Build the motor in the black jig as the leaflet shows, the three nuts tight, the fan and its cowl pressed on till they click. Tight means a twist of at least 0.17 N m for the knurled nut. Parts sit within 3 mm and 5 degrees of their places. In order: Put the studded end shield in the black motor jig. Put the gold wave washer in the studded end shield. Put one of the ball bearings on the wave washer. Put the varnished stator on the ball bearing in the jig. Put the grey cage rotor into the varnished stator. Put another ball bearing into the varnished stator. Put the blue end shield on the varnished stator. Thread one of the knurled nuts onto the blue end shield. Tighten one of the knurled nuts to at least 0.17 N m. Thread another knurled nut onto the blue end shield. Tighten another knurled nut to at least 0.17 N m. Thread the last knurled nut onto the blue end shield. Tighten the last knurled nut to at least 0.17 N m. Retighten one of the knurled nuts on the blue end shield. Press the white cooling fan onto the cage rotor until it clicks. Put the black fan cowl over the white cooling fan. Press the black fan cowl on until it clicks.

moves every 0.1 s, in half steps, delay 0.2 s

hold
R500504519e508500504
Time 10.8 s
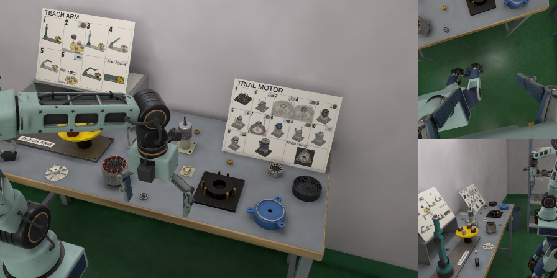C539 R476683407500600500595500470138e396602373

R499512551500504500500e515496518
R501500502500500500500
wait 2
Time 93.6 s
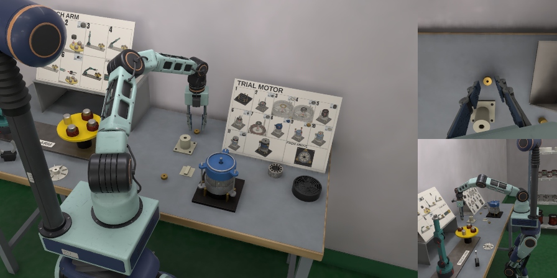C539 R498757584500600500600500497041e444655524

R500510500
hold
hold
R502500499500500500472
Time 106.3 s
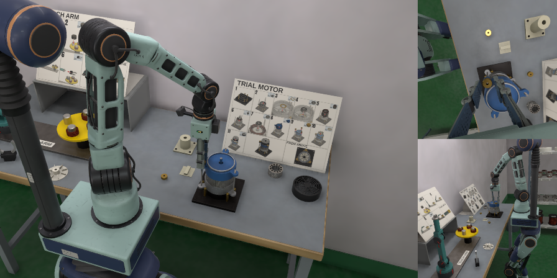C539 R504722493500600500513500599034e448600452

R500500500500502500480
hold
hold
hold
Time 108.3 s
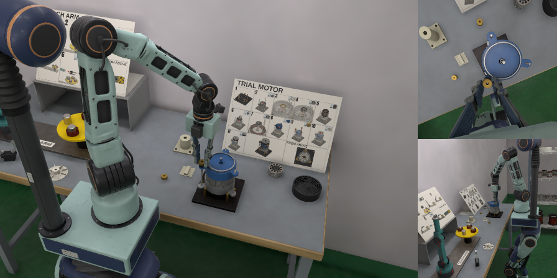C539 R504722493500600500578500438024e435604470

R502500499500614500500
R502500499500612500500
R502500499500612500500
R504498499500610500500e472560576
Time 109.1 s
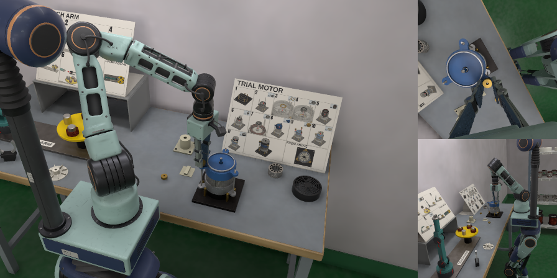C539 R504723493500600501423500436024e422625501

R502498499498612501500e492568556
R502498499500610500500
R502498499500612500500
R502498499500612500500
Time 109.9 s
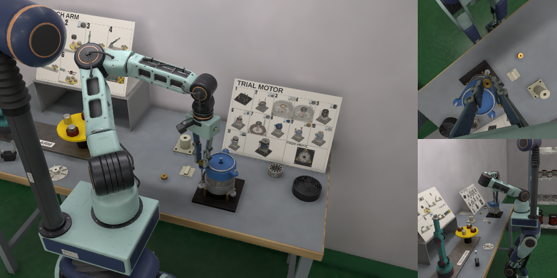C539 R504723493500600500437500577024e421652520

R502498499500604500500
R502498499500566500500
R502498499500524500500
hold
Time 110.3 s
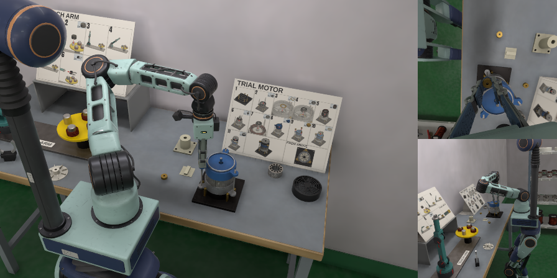C539 R504723493500600500508500600024e423662524

hold
R502498499500500500510
hold
R502498499500498500500
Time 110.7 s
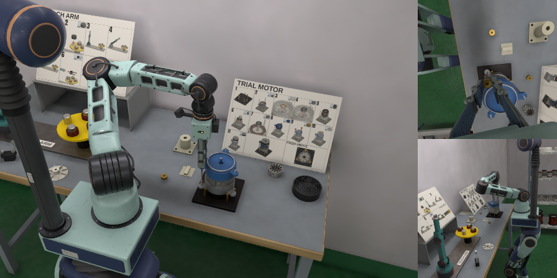C539 R504723493500600500513500599024e423662524

hold
R498500501500492500500
R498500501500454500500e495484493
R499500498500412500500
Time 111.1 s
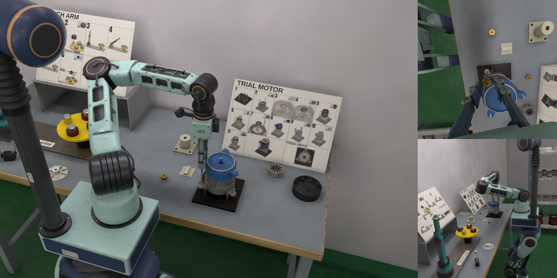C539 R505723493500600500511500599034e423662524

R499500498498392501500
R500500500497388499500e488446472
R500500500499388498500
R500500500500390500500
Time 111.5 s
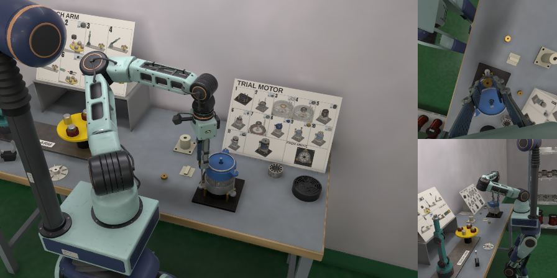C539 R505723493500600500450500587034e421651519

R500498500500388500500e496444465
R500498500499388498500
R500500500497390499500
R500500500498390501500
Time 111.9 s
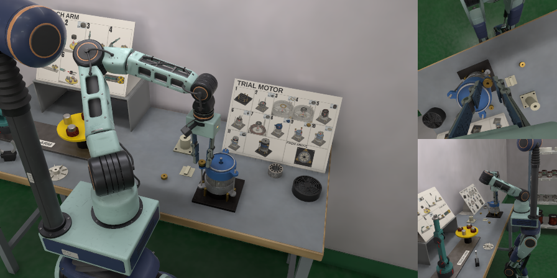C539 R505723493500600500402500520034e420639511

R500500500500388500500e506440451
R500500500500388500500
R500500500499388498500
R502500499499390498500
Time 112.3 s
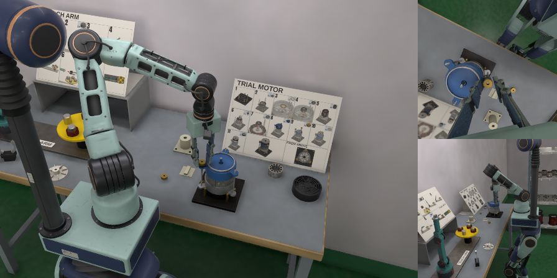C539 R505723493500600500419500441034e422625501

R499500498500390500500e520446438
R500500500500390500500
R500500500500388500500
R498500501498388501500
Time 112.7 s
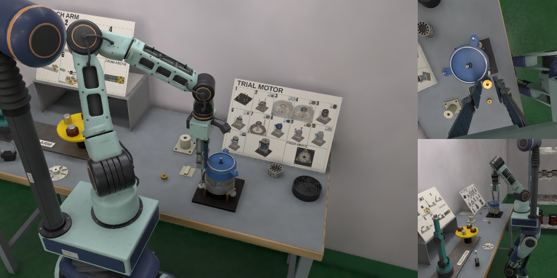C539 R505723493500600500489500401034e427613486

R500498500499390498500
R501500502499388498500e538466429
R500500500500390500500
R500500500500390500500
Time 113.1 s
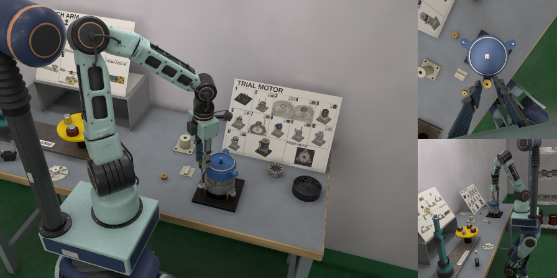C539 R504723493500600500575500434034e435604470

R500500500500390500500e537486442
R500500500500390500500
R499500503500390500500
R500498500499388498500
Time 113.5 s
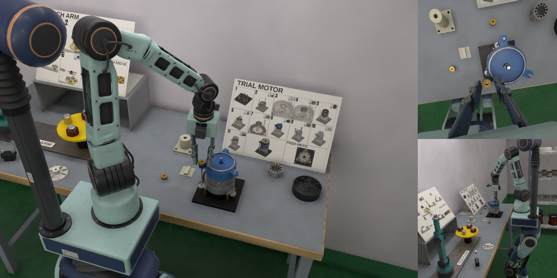C539 R505723493500600500600500500034e444600457

R500500500499388498500
R500500500500388500500
R500500500500390500500
R500500500500396500500
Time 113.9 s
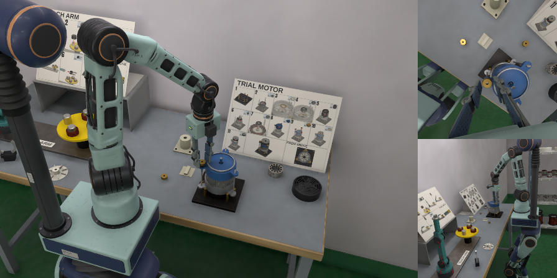C539 R504722493500600500567500574034e447600452

R500500500500436500500
R501500502500476500500
R500500500
hold
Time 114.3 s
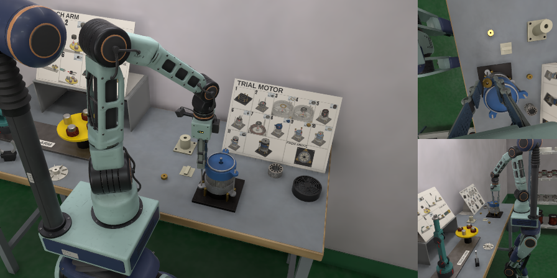C539 R505722493500600500512500599034e448600452

R500500500500502500480
hold
hold
R500500500
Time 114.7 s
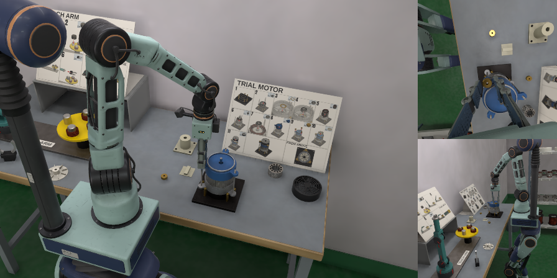C539 R505722493500600500513500599027e448600452

hold
hold
R500500500500508500500
R500500500500546500500e494500506
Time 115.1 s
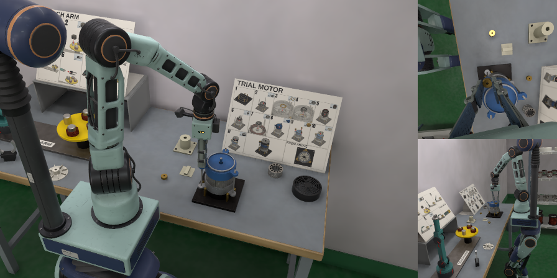C539 R504722493500600500513500599024e448600452

R500500500500588500500
R500500500500606500500
R500500500500610500500
R500500500500610500500e489502517
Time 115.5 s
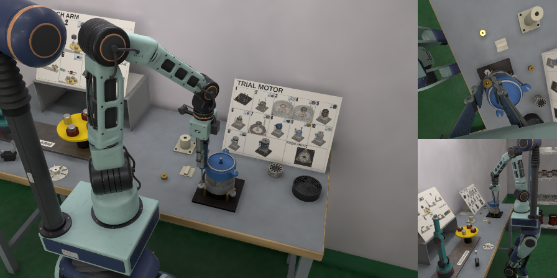C539 R504722493500600500554500584024e447600453

R500500500500610500500
R500500500500614500500
R502500499500612500500e471508544
R502500499500610500500
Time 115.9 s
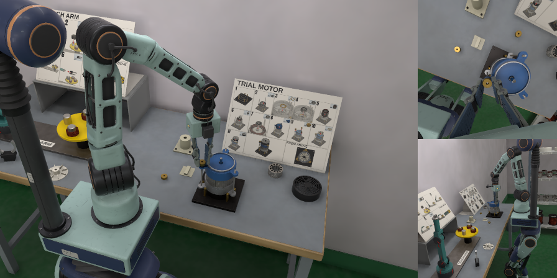C539 R504722493500600500600500505024e444600456

R502500499500612500500
R502500499500612500500e454528574
R502500499500612500500
R502500499498612501500
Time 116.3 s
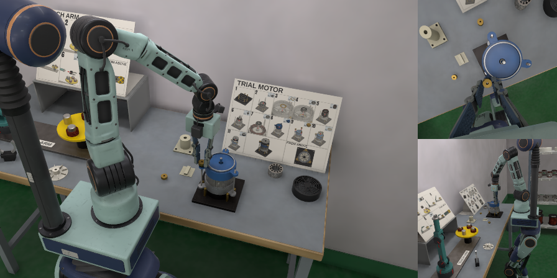C539 R504722493500600501578500438024e435604469

R504500499498612501500
R504500499500610500500e463550581
R504498499499612498500
R504498499497612499500
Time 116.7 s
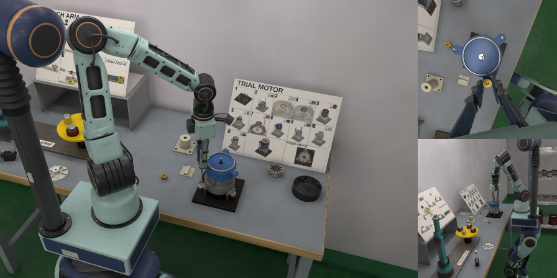C539 R504723493499600501506501400024e427613486

R504498499498610501500
R504498499500612500500
R504498499499610498500
R504498499497614499500e486570562
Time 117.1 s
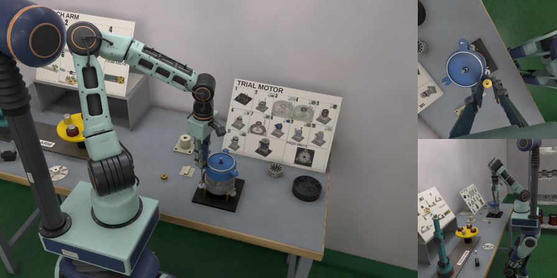C539 R504723493499600501430500428024e422624500

R504498499500612500500
R502498499500612500500
R502498499500612500500e498568547
R502498499500612500500
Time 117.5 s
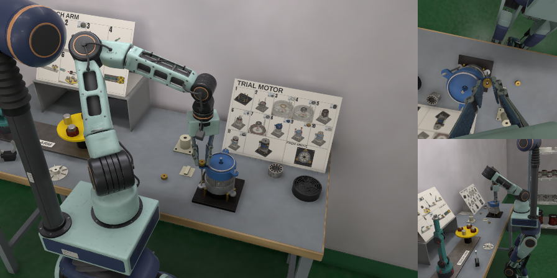C539 R504723493500600501401500515024e420638511

R502498499500610500500
R502498499500612500500
R502498499500612500500e511564532
R502498499500614500500
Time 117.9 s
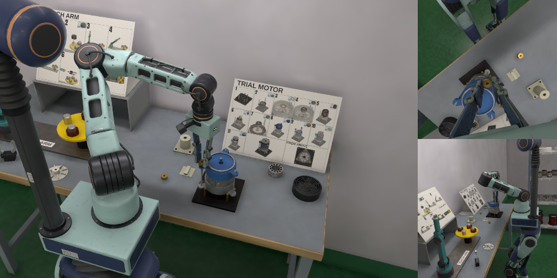C539 R504723493500600500436500577024e421651519

R502498499500604500500
R502498499500566500500
hold
R502498499500504500500
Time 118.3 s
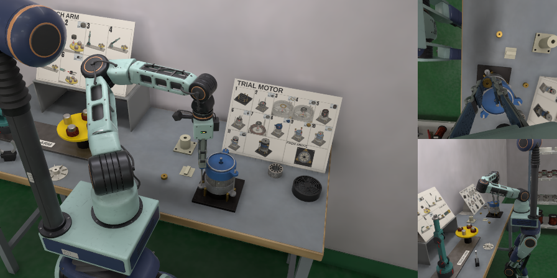C539 R504723493500600500508500600024e423661524

hold
R502498499500500500510
hold
hold
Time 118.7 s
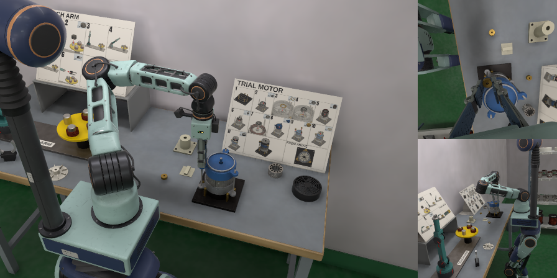C539 R504723493500600500513500599024e423662524

hold
R498500501500492500500
R498500501500454500500e497482492
R499500498498412501500
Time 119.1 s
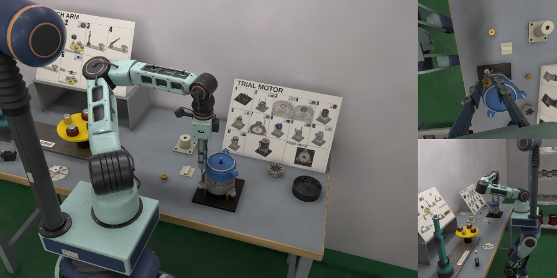C539 R505723493500600500512500599034e423661524

R501500497498394501500
R500500500500390500500e491444474
R500500500500392500500
R500500500499390498500
